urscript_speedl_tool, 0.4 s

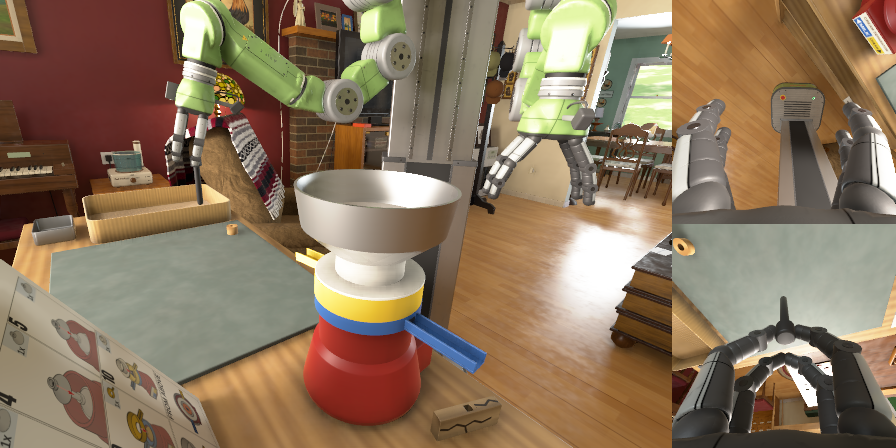R -302 118 700, -24 97 -8, 34 1 -94, 14, tips 19 -13 145, 18 17 146, -18 5 145, -18 -3 146. L 347 133 561, 0 100 0, -99 0 13, 126, tips 18 74 147, 18 -74 147, -18 -74 147, -18 74 147. Base. Camera 395, 1 34 94, 100 -4 0

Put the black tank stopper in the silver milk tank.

speedl(in_tool([-0.016, 0.246, -0.108, -0.19, 0.01, -0.71]), a=5) # right
rq_move(255) # right
set_thumb([0.000, 0.000, 0.000]) # right
set_index([0.000, 0.000, 0.000]) # right
set_middle([0.000, 0.000, 0.000]) # right
set_ring([0.000, 0.000, 0.000]) # right
speedl(in_tool([0.001, 0.000, 0.000, 0.00, 0.00, 0.00]), a=5) # left
rq_move(0) # left
set_thumb([0.000, 0.000, 0.000]) # left
set_index([0.000, 0.000, 0.000]) # left
set_middle([0.000, 0.000, 0.000]) # left
set_ring([0.000, 0.000, 0.000]) # left
set_base([0.000, 0.000, 0.000])
